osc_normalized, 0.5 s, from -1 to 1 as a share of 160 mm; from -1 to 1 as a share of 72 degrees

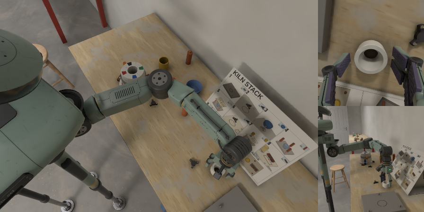R 477 -547 857, 0 0 -100, 0 100 0, 80. Base. Camera 121 -485 1788, 41 30 -86, 62 -79 1

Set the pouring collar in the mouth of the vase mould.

[0.000, -0.001, -0.034, 0.000, 0.000, 0.000, 0.55, 0.000, 0.000, 0.000]
